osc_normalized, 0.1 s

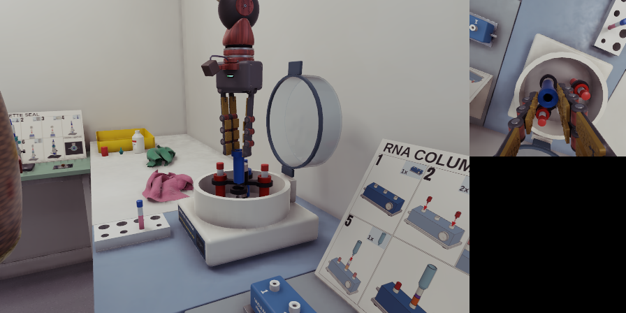R 589 -233 1059, 0 0 -100, -16 99 0, 32. Base. Camera 150 -755 1204, 61 75 -24, 77 -63 -1

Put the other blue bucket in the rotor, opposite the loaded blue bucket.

[0.003, 0.004, -0.036, 0.000, 0.000, 0.000, 0.56, 0.000, 0.000, 0.000]
